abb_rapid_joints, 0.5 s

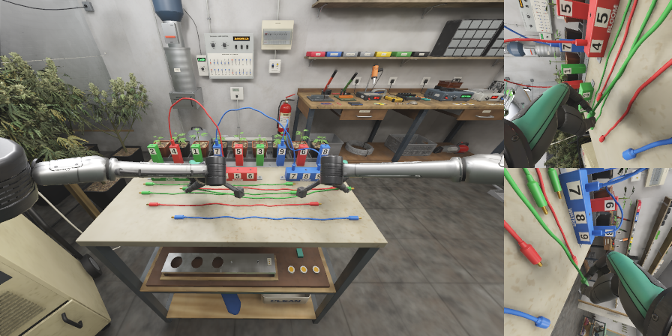R joints 113 45 -125 101 -139 80 -126, 579 -320 61, 0 -71 -71, 100 0 0, 1, tips 16 36 123, 16 60 125, 7 45 63, -10 43 56, -22 42 51. L joints 103 31 -112 96 40 -92 56, 581 215 62, 0 71 -70, -100 0 -1, 2, tips 15 -35 124, 16 -58 126, 7 -45 64, -10 -42 56, -22 -41 51. Torso joints 243. Base. Head 0 28. Camera 147 0 451, 81 0 -58, 0 -100 0
T_ROB_R: MoveAbsJ [113.1,44.7,-124.9,101.4,-139.5,79.9,-125.6], vmax, fine, tool0;
T_ROB_R: g_MoveTo 1.3;
T_ROB_R: Set_thumb [15.6,36.1,123.4];
T_ROB_R: Set_index [15.9,59.7,124.6];
T_ROB_R: Set_middle [6.7,45.1,62.6];
T_ROB_R: Set_ring [-10.1,43.2,55.6];
T_ROB_R: Set_little [-21.6,41.7,50.8];
T_ROB_L: MoveAbsJ [103.2,31.4,-112.4,96.2,40.3,-92.0,56.2], vmax, fine, tool0;
T_ROB_L: g_MoveTo 1.6;
T_ROB_L: Set_thumb [14.9,-34.6,124.0];
T_ROB_L: Set_index [15.7,-57.8,126.0];
T_ROB_L: Set_middle [6.8,-44.6,63.5];
T_ROB_L: Set_ring [-10.3,-41.7,56.3];
T_ROB_L: Set_little [-21.8,-41.3,51.1];
Set_torso [242.8];
Set_base [0.0,0.0,0.0];
Set_head [-0.1,28.2];

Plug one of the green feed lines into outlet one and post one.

T_ROB_R: MoveAbsJ [113.1,44.4,-124.8,101.4,-139.4,80.1,-125.6], vmax, fine, tool0;
T_ROB_R: g_MoveTo 0.0;
T_ROB_R: Set_thumb [16.6,46.9,119.6];
T_ROB_R: Set_index [17.6,49.0,120.8];
T_ROB_R: Set_middle [6.6,44.8,63.0];
T_ROB_R: Set_ring [-10.4,42.8,55.7];
T_ROB_R: Set_little [-21.0,41.2,51.5];
T_ROB_L: MoveAbsJ [103.2,31.6,-112.4,96.3,40.3,-91.8,56.2], vmax, fine, tool0;
T_ROB_L: g_MoveTo 0.0;
T_ROB_L: Set_thumb [15.9,-48.1,120.0];
T_ROB_L: Set_index [17.8,-43.4,120.8];
T_ROB_L: Set_middle [6.8,-45.6,62.6];
T_ROB_L: Set_ring [-10.3,-42.7,55.8];
T_ROB_L: Set_little [-21.5,-41.7,51.1];
Set_base [1.5,72.9,2.6];
